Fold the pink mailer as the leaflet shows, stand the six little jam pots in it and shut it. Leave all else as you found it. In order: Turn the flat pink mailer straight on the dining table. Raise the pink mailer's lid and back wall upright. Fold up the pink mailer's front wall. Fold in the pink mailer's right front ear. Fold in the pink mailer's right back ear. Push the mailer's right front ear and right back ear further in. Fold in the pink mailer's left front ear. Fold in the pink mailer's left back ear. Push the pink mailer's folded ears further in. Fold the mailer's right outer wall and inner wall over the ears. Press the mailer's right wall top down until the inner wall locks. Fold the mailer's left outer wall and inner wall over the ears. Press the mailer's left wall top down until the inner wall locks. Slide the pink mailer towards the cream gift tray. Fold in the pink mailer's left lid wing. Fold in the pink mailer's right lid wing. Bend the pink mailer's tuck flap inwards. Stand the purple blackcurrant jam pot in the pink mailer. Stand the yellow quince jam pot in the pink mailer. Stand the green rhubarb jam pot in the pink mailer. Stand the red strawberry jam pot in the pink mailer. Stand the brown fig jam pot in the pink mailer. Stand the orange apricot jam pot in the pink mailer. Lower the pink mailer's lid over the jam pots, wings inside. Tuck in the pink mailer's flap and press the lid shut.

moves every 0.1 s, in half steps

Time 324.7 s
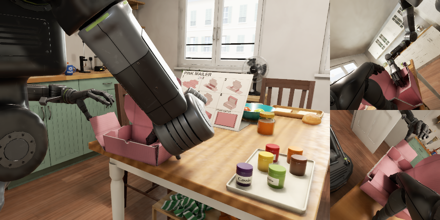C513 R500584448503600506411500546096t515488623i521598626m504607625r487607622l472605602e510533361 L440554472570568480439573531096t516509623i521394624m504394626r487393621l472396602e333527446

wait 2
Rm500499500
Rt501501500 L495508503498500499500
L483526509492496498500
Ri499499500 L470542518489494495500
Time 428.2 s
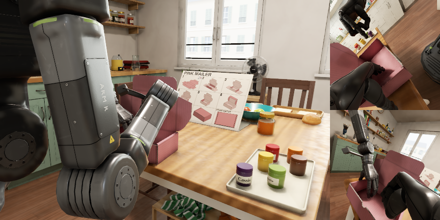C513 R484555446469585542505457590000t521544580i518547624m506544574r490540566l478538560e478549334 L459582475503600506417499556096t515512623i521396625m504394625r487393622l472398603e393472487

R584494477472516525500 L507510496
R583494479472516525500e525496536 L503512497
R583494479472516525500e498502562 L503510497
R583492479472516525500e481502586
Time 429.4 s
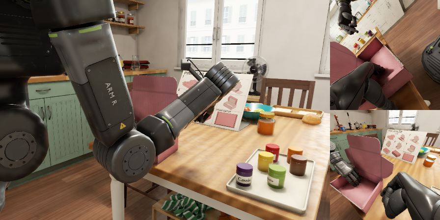C513 R515553436446582519533500595000t521544580i518547624m506544574r490540566l478538560e481546359 L460584474503600506417499556096t515512623i521396625m504393625r487393622l472398604e394475486

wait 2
L499500498500500500500
Rt499500502i499503501m500500501 Lm500501500
Rt499499515i498516504m500500510r500499504
Rt497484536i500535504m499508529r500499521l501498512
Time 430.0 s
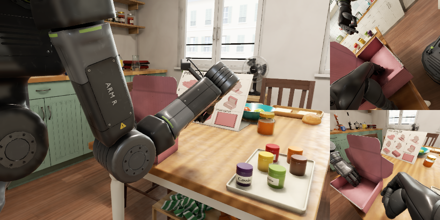C513 R515553436446582519533500595000t521544585i517553626m506543577r490540567l478538560e481546359 L460585474504600506417500556096t516512623i521396625m504394625r487393622l472398604e393475486

Rt495456540i501544501m498536545r498523548l499508536
Rt496451525i504540496m498558537r498558549l494539546
Rt497462506i503523496m499551518r498559529l493561529
Rt499482499i503513497r500538506l496550506 Lm501501501
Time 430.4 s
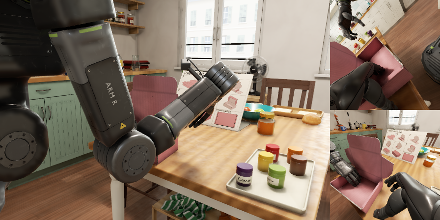C513 R515553436446582519533500595087t516495625i519597627m504597626r488589623l473575610e481546359 L460585474504600506417500556096t516512623i521396625m504393625r487393622l472398604e393475486

Rt499492499m500510500r500517498l500527493
Ri501507498r500509499l501510495
Rr500505499
Rl499506497
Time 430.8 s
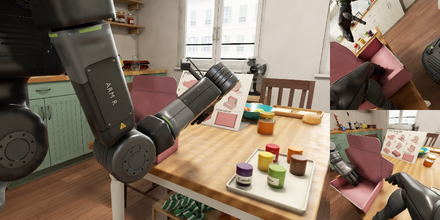C513 R515553436446582519533500595096t515488623i521605624m504606626r487606622l473601604e481546359 L460584474504600506417500556096t516512623i521396625m504394625r487393622l472398603e393475486

hold
hold
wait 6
Ll500498499
hold
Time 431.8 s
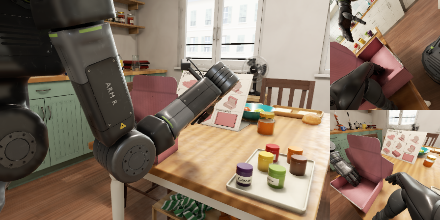C513 R515553436446582519533500595096t515488623i521606624m504606626r488607621l472605602e481546359 L460584474504600506417500556096t516512623i521396625m504394625r487393622l472397603e393475486

hold
Lm500501500
hold
hold
hold
hold
hold
hold
hold
hold
hold
hold
Lm501501501
hold
hold
hold
hold
hold
Lm501501500
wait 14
Lm500502500
hold
hold
hold
hold
hold
hold
hold
hold
hold
hold
Lm501501501
hold
hold
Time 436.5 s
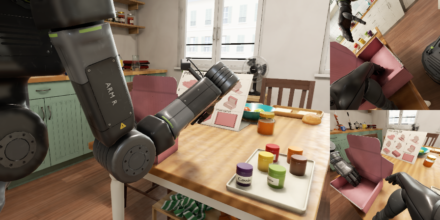C513 R515553436446582519533500595096t515488623i521606624m504606626r488607621l472605602e481546359 L460584474504600506417500556096t516512623i521396625m504394625r487393622l472396602e393475486

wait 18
Lm500502500
hold
hold
hold
hold
hold
hold
hold
hold
Lm501501500
hold
hold
hold
Lm500502501
hold
hold
hold
hold
hold
hold
Lm501501501
hold
hold
hold
hold
Lm500501500
hold
hold
hold
hold
hold
hold
hold
hold
hold
hold
hold
hold
hold
hold
hold
Lm501501499
hold
hold
hold
Lm500500501
Li500498499
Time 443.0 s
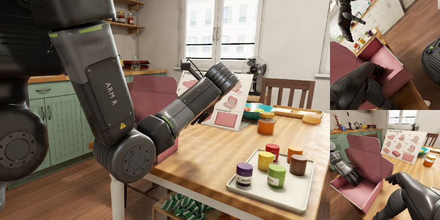C513 R515553436446582519533500595096t515488623i521606624m504606626r488607621l472605602e481546359 L460585474504600506417500556096t516512623i521396625m505394625r487393622l472396602e393475486

Li499497499
Li500498499
hold
Lm499500501
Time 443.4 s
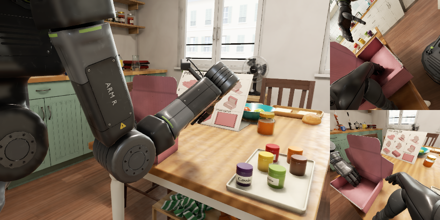C513 R515553436446582519533500595096t515488623i521606624m504606626r488607621l472605602e481546359 L460584474504600506417500556096t516512623i521394624m504394625r487393622l472396602e393475486

hold
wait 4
R511498484t500505501i500499500m500499499r500499500l500499501
R523496471t500512502i500494502m500493500r500493500l500495503
R536494456t500515501i500489501m500488500r500488500l500491505e531500465
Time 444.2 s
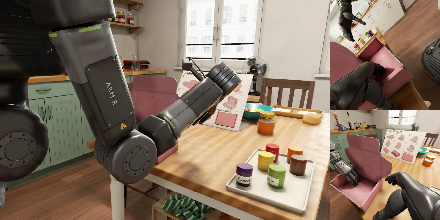C513 R517552434446582519533500595096t515493624i521604625m504604625r488604622l472603603e482546358 L460584474504600506417500556096t516512623i521394624m504394626r487393622l472396602e393475486

R539492453t500507500i500486500m500488500r500488500e537498461 Lm500499499
R536494454t500504500i500490499m500490500r500495500l501492503e533498464
R527494466t500503500i500498500m500495500r500495500l501497501e525496470
R514496479t500505500i500499500m500499500l500497501e519498478
